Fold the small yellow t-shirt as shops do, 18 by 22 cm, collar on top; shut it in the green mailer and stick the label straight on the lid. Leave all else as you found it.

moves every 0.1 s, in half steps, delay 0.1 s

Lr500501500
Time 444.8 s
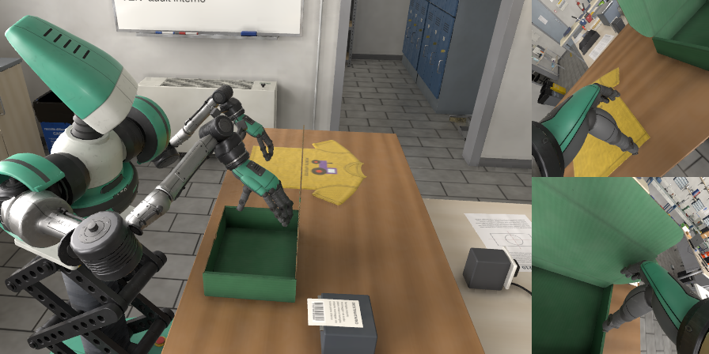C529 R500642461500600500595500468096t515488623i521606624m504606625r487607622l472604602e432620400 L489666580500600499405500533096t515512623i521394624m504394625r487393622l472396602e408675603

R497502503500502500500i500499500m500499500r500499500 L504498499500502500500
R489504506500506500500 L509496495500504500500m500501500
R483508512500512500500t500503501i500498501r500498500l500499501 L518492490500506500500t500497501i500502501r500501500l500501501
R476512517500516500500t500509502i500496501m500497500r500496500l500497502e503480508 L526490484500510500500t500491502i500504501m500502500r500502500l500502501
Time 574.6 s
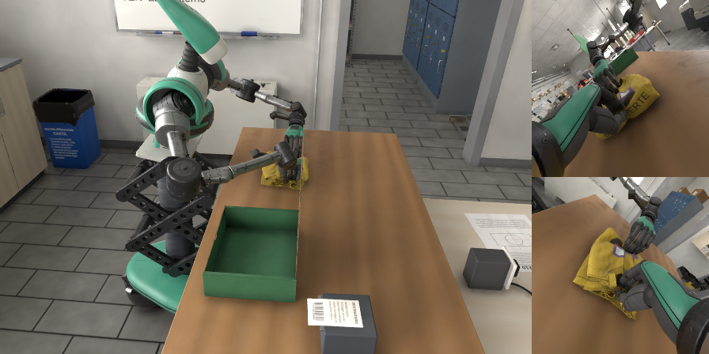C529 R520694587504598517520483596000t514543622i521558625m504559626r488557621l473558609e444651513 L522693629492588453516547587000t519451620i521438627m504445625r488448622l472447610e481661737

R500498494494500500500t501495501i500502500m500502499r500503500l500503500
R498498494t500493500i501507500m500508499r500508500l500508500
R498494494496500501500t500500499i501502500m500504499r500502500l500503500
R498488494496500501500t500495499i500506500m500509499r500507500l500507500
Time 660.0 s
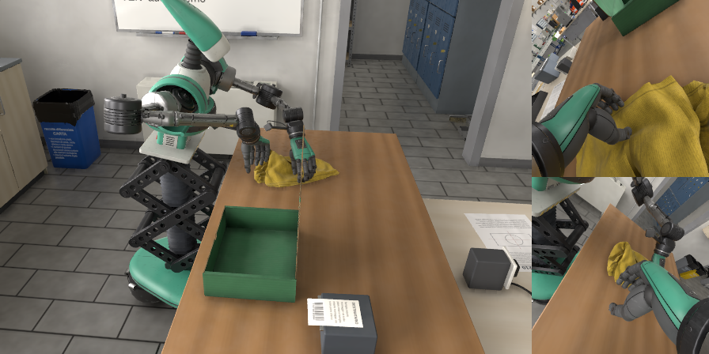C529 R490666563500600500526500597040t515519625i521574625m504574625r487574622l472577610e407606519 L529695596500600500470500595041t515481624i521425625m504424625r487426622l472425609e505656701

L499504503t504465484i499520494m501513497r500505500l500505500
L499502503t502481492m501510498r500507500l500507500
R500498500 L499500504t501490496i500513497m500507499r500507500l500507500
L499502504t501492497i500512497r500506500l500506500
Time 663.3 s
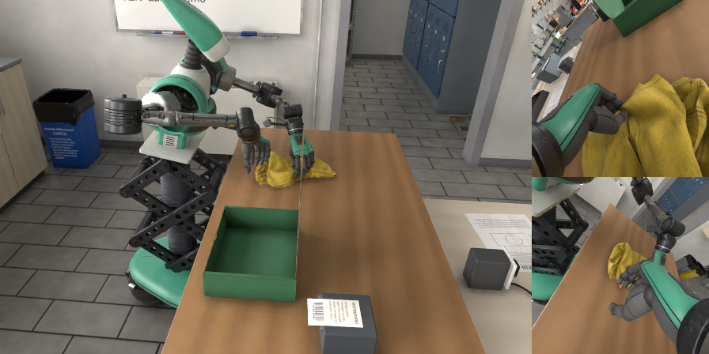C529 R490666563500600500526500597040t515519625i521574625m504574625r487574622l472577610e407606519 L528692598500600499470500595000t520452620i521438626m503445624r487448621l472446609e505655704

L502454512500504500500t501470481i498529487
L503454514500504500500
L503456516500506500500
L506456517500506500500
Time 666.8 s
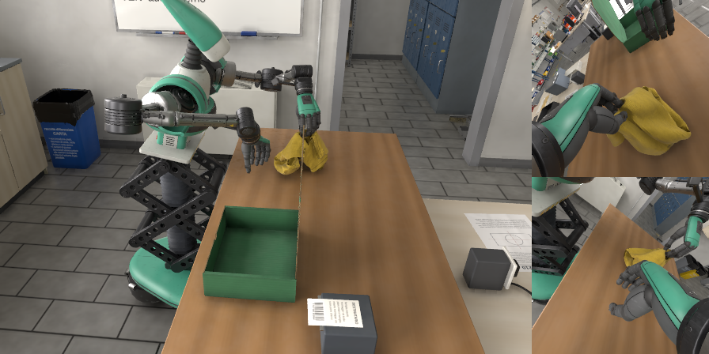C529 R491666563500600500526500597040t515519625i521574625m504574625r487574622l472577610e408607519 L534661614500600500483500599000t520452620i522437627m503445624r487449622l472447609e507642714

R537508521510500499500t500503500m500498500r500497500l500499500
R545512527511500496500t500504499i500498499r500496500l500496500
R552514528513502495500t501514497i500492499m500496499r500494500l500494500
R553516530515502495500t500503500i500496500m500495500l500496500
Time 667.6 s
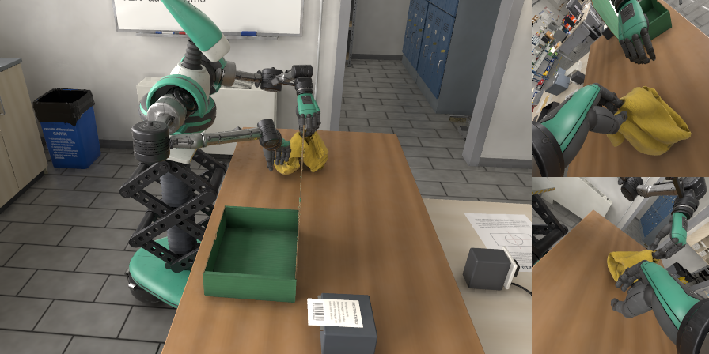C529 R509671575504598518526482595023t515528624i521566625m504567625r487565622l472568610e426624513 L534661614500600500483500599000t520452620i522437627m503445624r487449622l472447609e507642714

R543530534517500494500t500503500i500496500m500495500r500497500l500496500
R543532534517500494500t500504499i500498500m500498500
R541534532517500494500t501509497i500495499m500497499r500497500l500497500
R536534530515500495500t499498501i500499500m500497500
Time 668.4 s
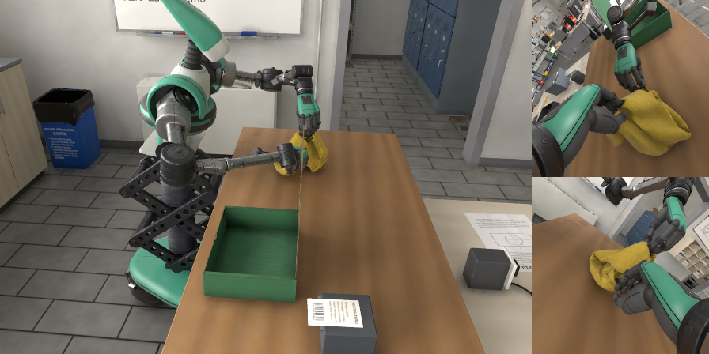C529 R525683588510592538524461589003t516541622i521557624m504559625r487559622l472561610e440642516 L534661614500600500483500599000t520452620i522437627m503445624r487449622l472447609e507642714

Rt499491504i500503502m500501501r500500499l500500499
Rt500503499i500498499m500498499r500496499l500496500
Rt501510496i499494498m500496499r500496500l500497500
Rt500496501i500501500m500501500r500501500l500502500
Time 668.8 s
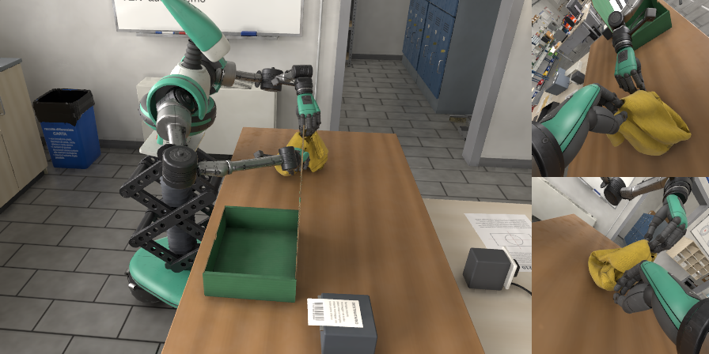C529 R526685588510591539524459588003t515540623i521557625m504558625r487557621l472559609e441644517 L534661614500600500483500599000t520452620i522437627m503445624r487449622l472447609e507642714

Ri500503502m500502501
hold
Rr500502500
hold
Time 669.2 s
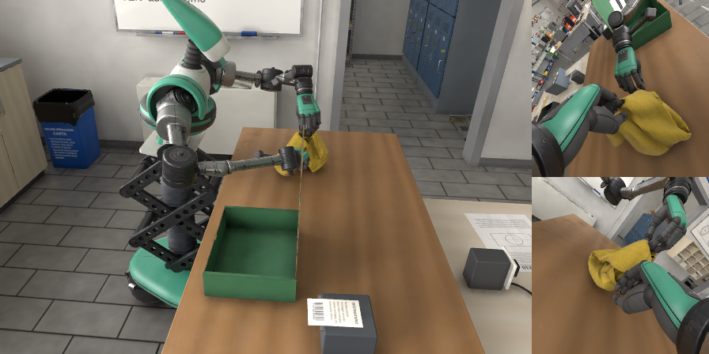C529 R526685588510591539524459588006t515537624i521558626m504558625r487558621l472561609e441644517 L534661614500600500483500599000t520452620i522437627m503445624r487449622l472447609e507642714

hold
R498500507
R497500516
R496502525498500501500
R494504532e509498501
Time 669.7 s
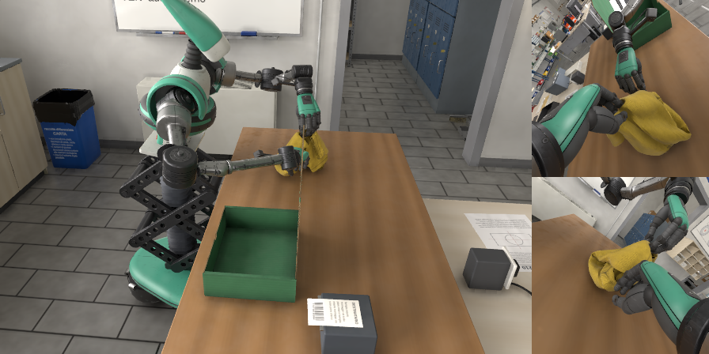C529 R526685590510591539524459588007t515536624i521558626m504558625r487559621l472561609e441644517 L534661614500600500483500599000t520452620i522437627m503445624r487449622l472447609e507642714

R494508536496500501500
R492512539496500501500
R494516538494500500500
R495518534494500500500
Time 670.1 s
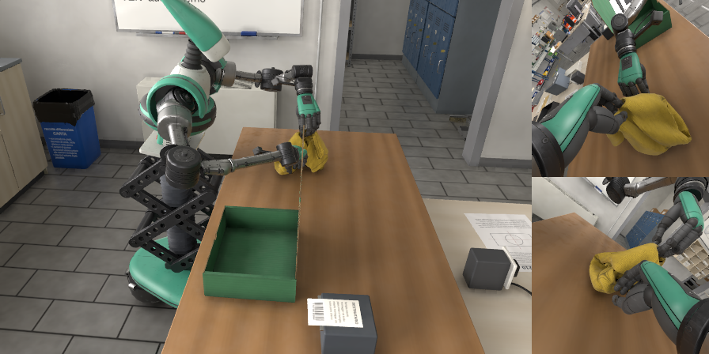C529 R525686597509592537524462589007t515536624i521558626m504558625r487559621l472561609e444645518 L534661614500600500483500599000t520452620i522437627m503445624r487449622l472447609e507642714

R497520528492500501500
R495524523492500503500
R497520516492500503500
R500516511
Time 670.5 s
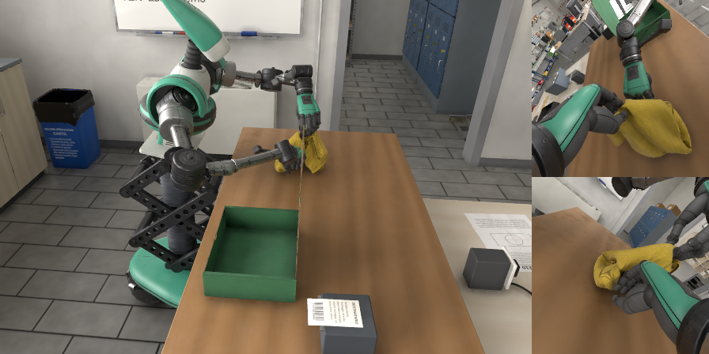C529 R524691603508594532525467591007t515536624i521558626m504558625r487559621l472561609e447647519 L534661614500600500483500599000t520452620i522437627m503445624r487449622l472447609e507642714

hold
hold
hold
hold
R498500501
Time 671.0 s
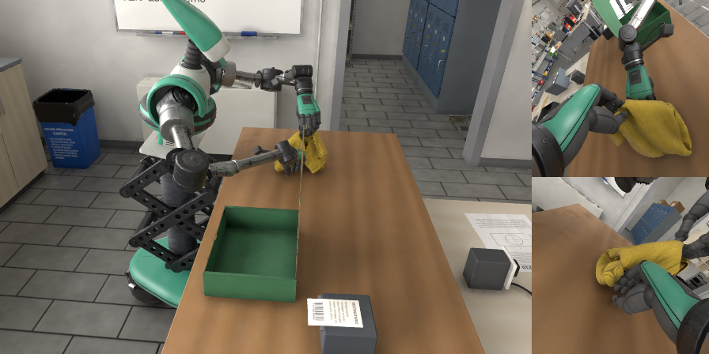C529 R524693604508595530525469592007t515536624i521558626m504558625r487559621l472561609e448648520 L534661614500600500483500599000t520452620i522437627m503445624r487449622l472447609e507642714

hold
hold
R500500500
R500504500
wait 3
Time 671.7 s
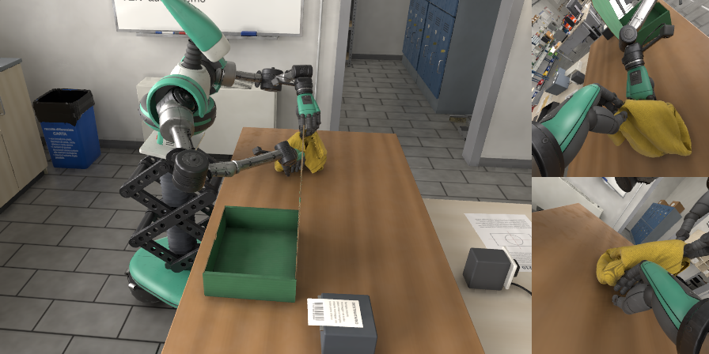C529 R524694604508595530525469592007t515536624i521558626m504558625r487559621l472561609e448648520 L534661614500600500483500599000t520452620i522437627m503445624r487449622l472447609e507642714

Rt500499500
hold
R500502500t499499501
R500504500
Rt499498501
R500506500498500501500
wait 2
Rt499496501
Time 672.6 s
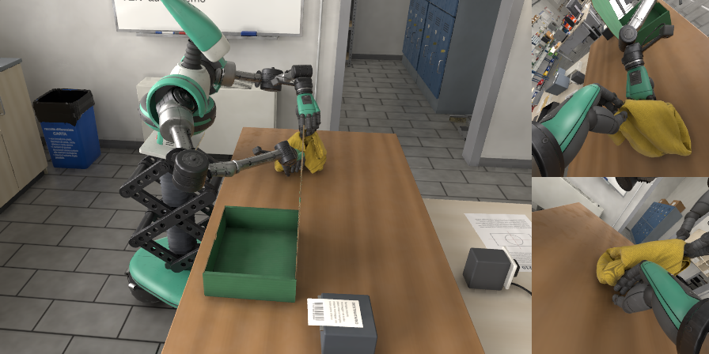C529 R524694604508595530525469592006t516537624i521558626m504558625r487559621l472561609e448648520 L534661614500600500483500599000t520452620i522437627m503445624r487449622l472447609e507642714

hold
Rt499495501
R499500496t498494501
R497494492t498493501i500501500m500501500r500501500l500501500
R494484483498500501500 L503498501
R492474477496500499500t499495500m500501500
R488466472494500500500t501500499i500502499m500502500r500501500l500501500 L501498502
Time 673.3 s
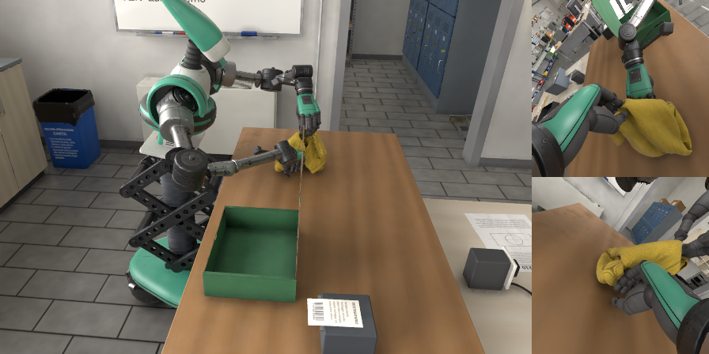C529 R523693602507595529525470592012t514532625i521559626m504559625r487560621l472562609e447647519 L534661615500600500483500599000t520452620i522437627m503445624r487449622l472447609e507642714

R484464467494500502500t501502499r500501500 L501500502
R481464464492500503500t501502500i500502500m500502500r500502500l500502500 L501500502
R481464464492500503500t501499500i500503500m500503500r500503500l500503500
R479466463492500503500 L499500498500498500500
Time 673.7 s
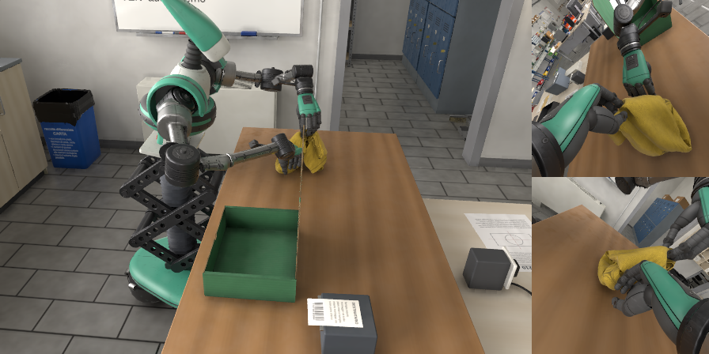C529 R520686595507597525525474593014t515532624i521561625m504561625r487561621l472563609e442641517 L534661615500600500483500599000t520452620i522437627m503445624r487449622l472447609e507642714

R476466462492500503500i500502500 L497504499
R472466461492500503500t500498500i500502500m500502500r500502500l500502500 L496506495500498500500
R469466460492500503500i500502500r500502500 L496510495500496500500
R465468461492500503500t500497500i500503500m500503500r500503500l500503500 L495512491
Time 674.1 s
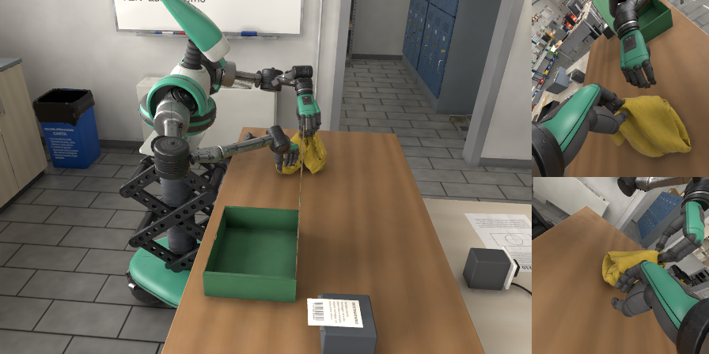C529 R515679587505598520526480594018t515530624i521563625m504564625r487563621l472566609e436634514 L534662614500600500482500598000t520452620i522437627m503445624r487449622l472447609e507642714

R463470462492500503500t500498500m500502500 L492516490500498500500
R464472464492500503500t500497500i500503500m500503500r500503500l500503500 L492518490500498500500
R464474464492498503500 L492520490500496500500
R465478468493498505500t500497500i500503500m500503500r500503500l500503500 L492520488
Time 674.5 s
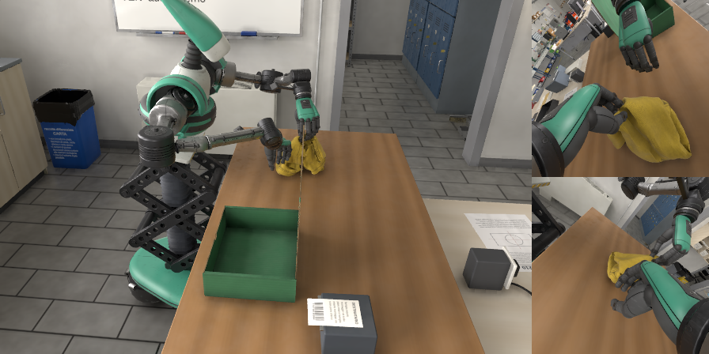C529 R508672579504599514526485595024t515528624i521566625m504566625r487567621l472569609e427625513 L533665612500600500480500598000t520452620i522437627m503445624r487449622l472447609e507644713

R468480469492500503500t500498500 L491520486500498500500
R471484472492500503500t500497500i500502500m500502500r500503500l500503500 L489524487500498500500
R474488475492500503500i500502500 L487526486500496500500
R476492479t500498500m500502500r500502500 L486530484500496500500
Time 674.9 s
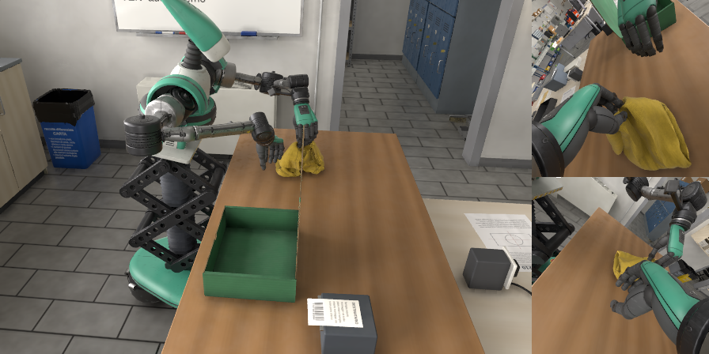C529 R501668572503600509526491596029t515525624i521569625m504569625r487570621l472572609e419618514 L531669610500600500478500598000t520452620i522437627m503445624r487449622l472447609e507646712

R476492479494500502500t500498500i500502500l500501500 L483532481500496500500
R476492479494500502500t500498500m500502500r500502500l501502500 L478538480500496500500
R476494481494500502500i500502500m500502500 L476542479500496500500
R477494483496500501500t500498500r500502500l500502500 L475546477500496500500e496516489
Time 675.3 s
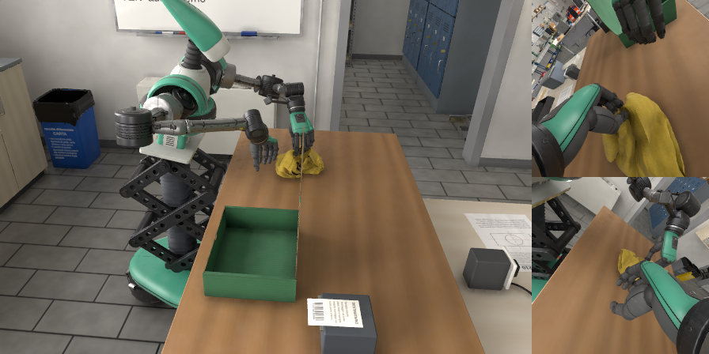C529 R496667568501600505526495596034t515522624i521571625m504571625r487572621l472573609e413613516 L527676606500600500476500597000t520452620i522437627m503445624r487449622l472447609e506649710

R480496484496500501500i500502500m500502500l500502500e479492507 L472548474500496500500e495516487
R483496487496500501500t500498500r500502500 L472546476499496498500
R486498490496500501500i500502500l500502500 L475542477499496498500
R489498493496500501500m500501500l500501500 L481534483
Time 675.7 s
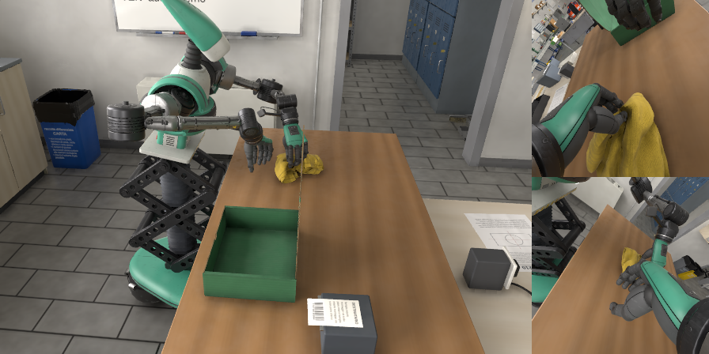C529 R492666564501600502526498596038t515521624i521573625m504573625r487574622l473576609e408610518 L522686601500600500473500596000t520452620i522437627m503445624r487449622l472447609e505653707

R492498496 L485524488500498500500
R495498498498500501500 L492514494
L495506498
hold
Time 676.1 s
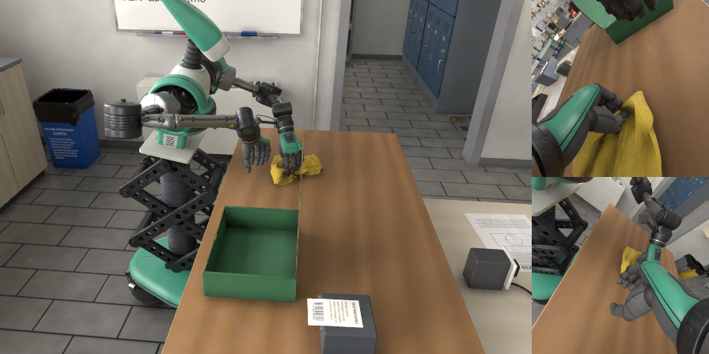C529 R490666563500600500526500596039t514520624i521575625m504574625r487575622l473577609e407609518 L519691598500600500471500596000t520452620i522437627m503445624r487449622l472447609e504655706

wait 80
Lt501472482i498529487m501510495
L500500500t499482491i498522492m501507497r500498500l500498501
Lt496502501i499510497m501499500r500494500l499494501
Lt495513504i500504499m501496501r500492500l500493500
Lt495515504m501495501r500493500l500494500
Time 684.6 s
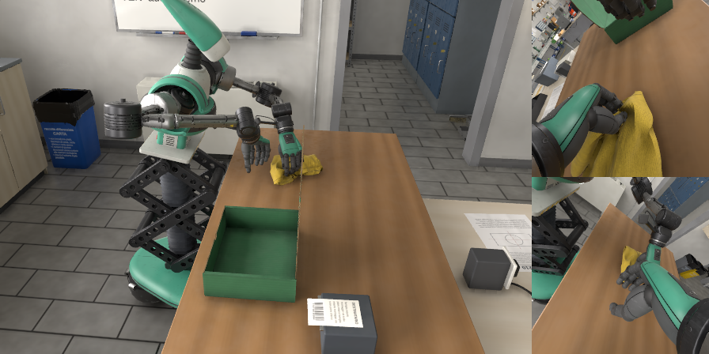C529 R490666563500600500526500596039t514520624i521575625m504574625r487575622l473577609e407609518 L518691598500600500471500596000t520453621i520437627m503445624r487447621l472445610e504656705

Lt495514503i500503499m501496501l501496500
Lt497510502m500498500
Lt498507501
Lt499507500i500497500m500498500r500497500l500497500
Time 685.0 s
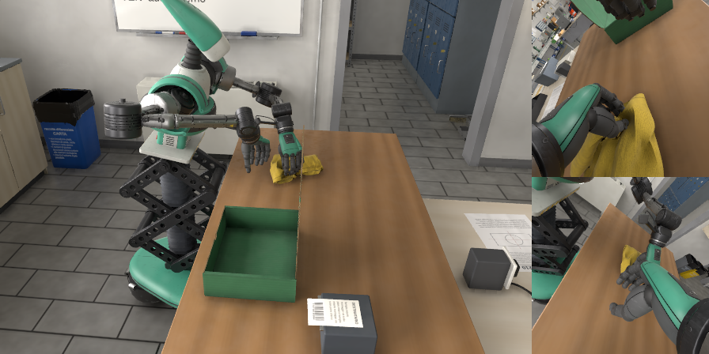C529 R490666563500600500526500596039t514520624i521575625m504574625r487575622l473577609e407609518 L518691598500600500471500596012t514467625i521441625m504440626r487440621l472438609e504656705

L500498500t499506500m500498500
Lr500498500
Lt500502500
Lt501503500i500497500m500497500r500497500l500497500
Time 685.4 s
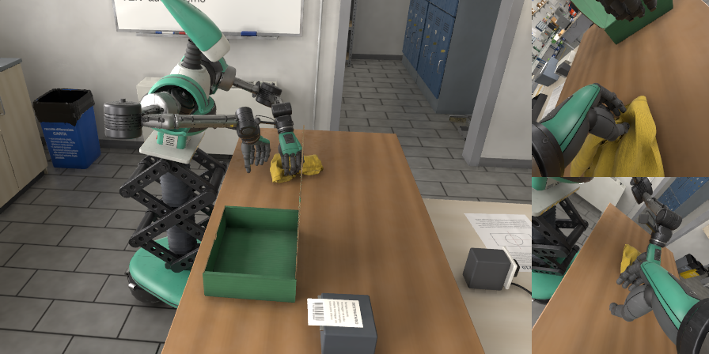C529 R490666563500600500526500596039t514520624i521575625m504574625r487575622l473577609e407609518 L518691598500600500471500596020t513473625i521438625m504438625r487437621l472436610e504655705

hold
L500498500t501504500i500495500m500496500r500496500l500495500
Lm500497500r500497500
L501492502t501504499i500496500m500496500r500496500l500496500
L501478502t501505499i500496500m500496500r500496500l500496500
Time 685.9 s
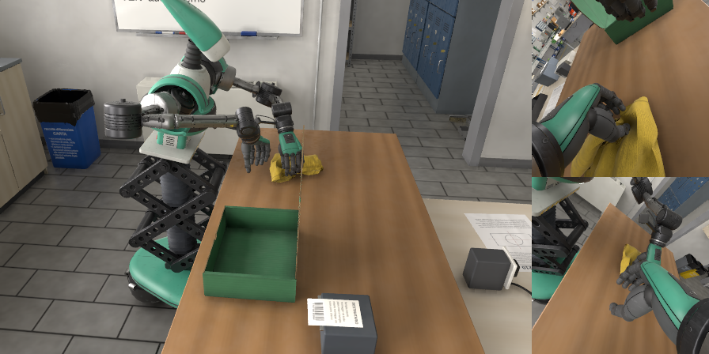C529 R490666563500600500526500596039t514520624i521575625m504574625r487575622l473577609e407609518 L518691598500600500471500596027t514476625i521434625m504434625r487433622l472431610e504655705

L503460501t501505499i500496500m500496500r500496500l500496500
L506444498t500505500i500495500m500495500r500495500l500495500
L508436499t500502501i500495500m500495500r500495500l500495500
L513440500t500501501i500495500m500495500r500495500l500496500
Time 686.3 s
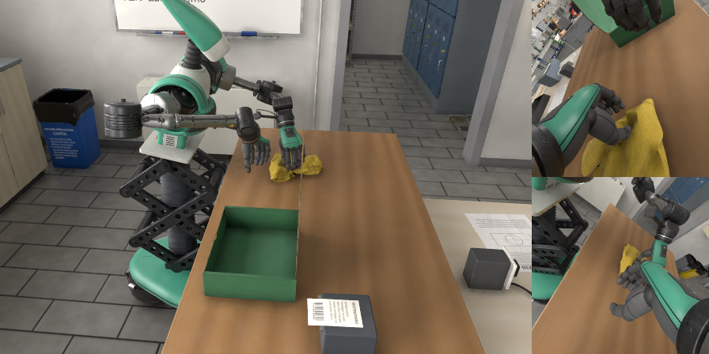C529 R490666563500600500526500596039t514520624i521575625m504574625r487575622l473577609e407609518 L519684598500600500471500596037t515481623i521429625m504429625r487428622l472426610e505653705

L523448507t500501501l500497500
L541454520t500501500
L555460532i500499500m500498500r500499500l500498500
L567466540t500501500i500499500m500499500r500499500
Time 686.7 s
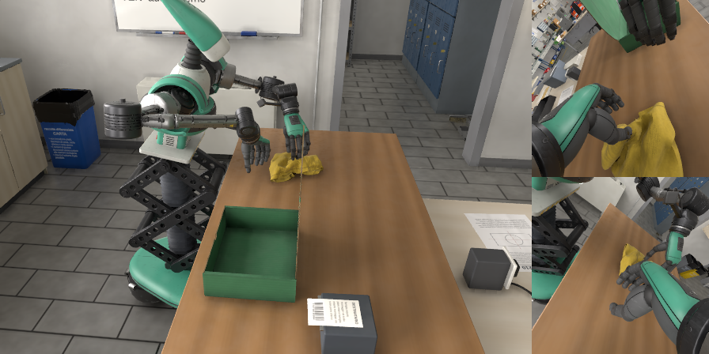C529 R490666563500600500526500596039t514520624i521575625m504574625r487575622l473577609e407609518 L524673600500600500471500596044t515483625i521424625m504424625r487424622l472422610e507647704

L570474543i500499500m500499500e503478522
L568484544r500499500
L561492540
L556500540
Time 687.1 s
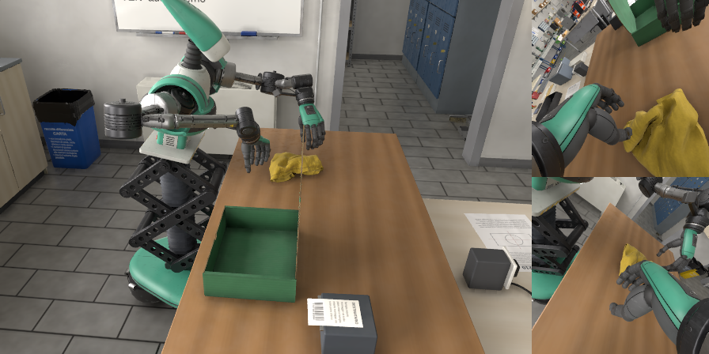C529 R490666563500600500526500596039t514520624i521575625m504574625r487575622l473577609e407609518 L538667608500600500471500596046t515484625i521423625m504423625r487423622l472421610e508644708

L553506537
L553510537500500500500
L551514537
L549520538
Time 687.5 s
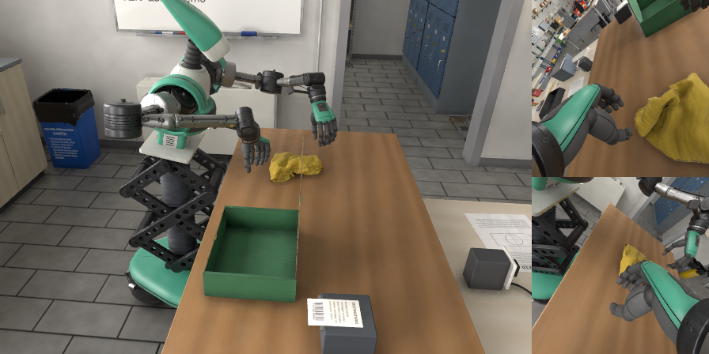C529 R490666563500600500526500596039t514520624i521575625m504574625r487575622l473577609e407609518 L550668616500600500471500596046t515484625i521423625m504423625r487422622l472421610e507643711

L542522534
L524514519
hold
hold
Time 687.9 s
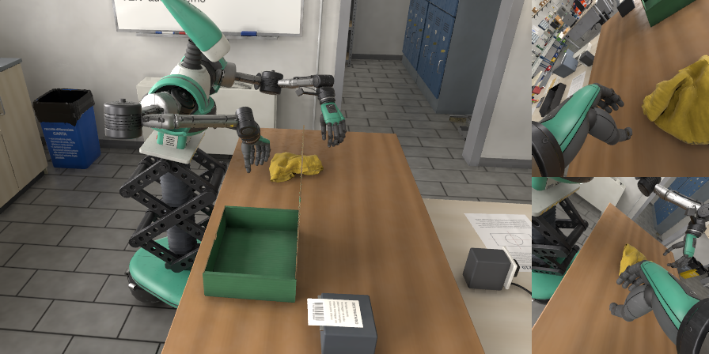C529 R490666563500600500526500596039t514520624i521575625m504574625r487575622l473577609e407609518 L558672622500600500471500596046t515484625i521423625m504423625r487422622l472421610e507645712

L498498501
hold
hold
hold
hold
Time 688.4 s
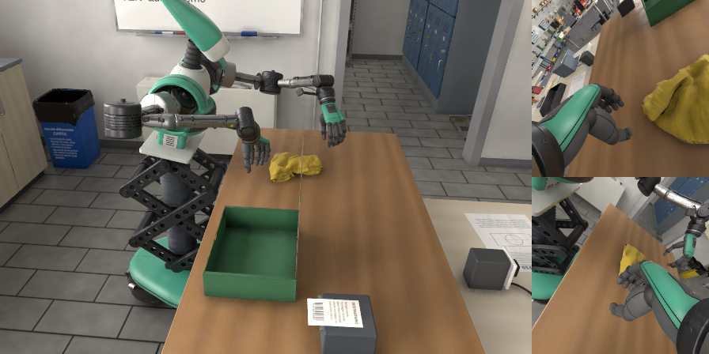C529 R490666563500600500526500596039t514520624i521575625m504574625r487575622l473577609e407609518 L558672622500600500471500596046t515484625i521423625m504423625r487422622l472421610e507645713

R503502509500504500500t501499500 L500496506
R509504520500508500500t501498500i500501500m500501500r500501500l500501500 L500494511
R516506533500514500500 L502492518500502500500
R520510540500518500500t500498500i500502500m500502500r500502500l500502500 L502492523
R523514549500524500500t500498500l500502500 L502488529
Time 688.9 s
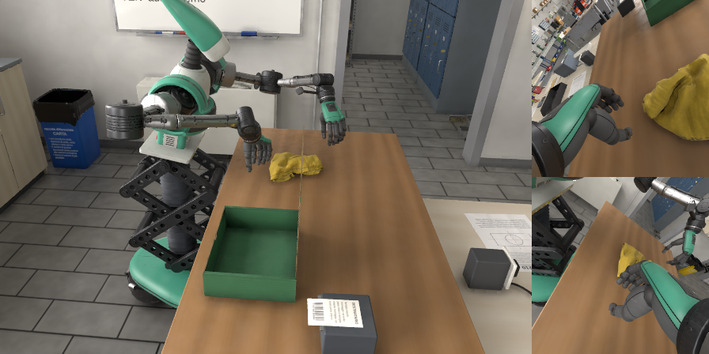C529 R492666567500600500532500595041t515519624i521575625m504575625r487575622l473577609e408610518 L558671624500600500472500596046t515484625i521423625m504423625r487422622l472421610e507644714

R527514554500528500500t500497500i500502500m500503500r500503500l500503500 L502486535500502500500
R527516554499530498500t500498500 L504484541
R527518552499530498500t500497500i500502500m500503500r500503500l500502500 L502486544501504502500
R525518548499530498500i500502500 L502484544
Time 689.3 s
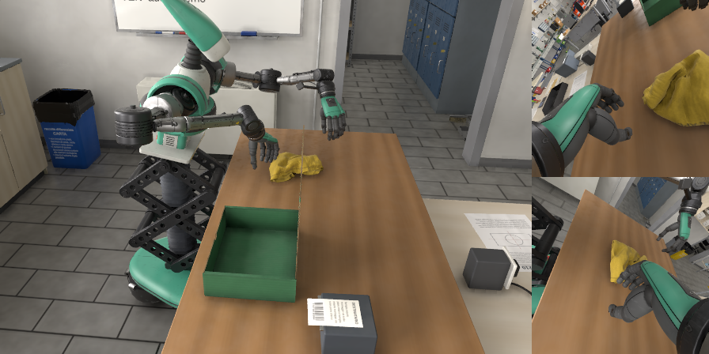C529 R497670577499600500549500587046t515516624i521577625m504578625r487578622l472580609e415613516 L559668631501600500473500596046t515484625i521423625m504423625r487422622l472421610e505644719

R524518545500528500500l500501500 L504484547500502500500e490490531
R525520540498526501500 L503482550495502498500e486494539
R524520538498522501500 L501482552491500499500e482500545
R523522536496520501500 L501484557489500498500
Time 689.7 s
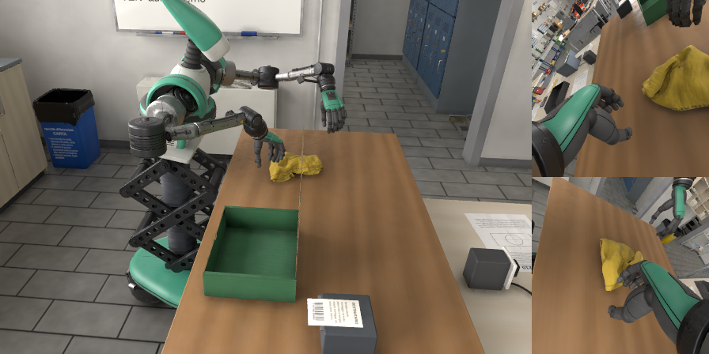C529 R503674586499600500565501576050t515514624i521579625m503580625r487580621l472581609e424621514 L560665641501600499475501597046t515484625i521423625m504423625r487422622l472421610e503643725

R522522533496518501500 L500482559489500498500
R521524531497518503500 L498482562489500498500
R521524529497518503500 L496482563489500498500
R517522524496518501500 L497482558490500497500
